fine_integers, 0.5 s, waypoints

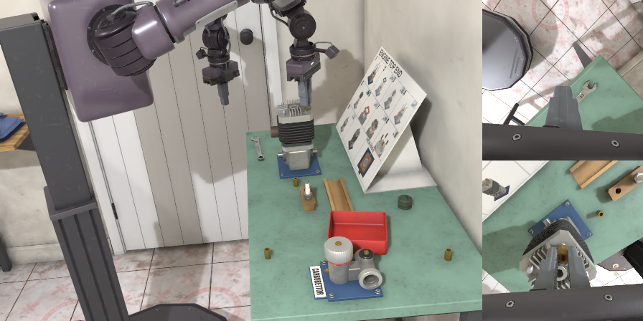R 548 -59 218, 0 0 -100, -83 -56 0, 12. L 426 252 151, 0 0 -100, 97 25 0, 0. Base. Camera -99 -1223 755, 31 83 -47, 91 -41 -11
54818,-5941,21799,-27741,14678,61,1211,42572,25166,15061,-19195,-24855,9,0,0,0,0

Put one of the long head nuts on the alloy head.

54855,-5900,21640,-27625,14921,40,42,42568,25187,15054,-19190,-24848,-7,37,-7,6,3
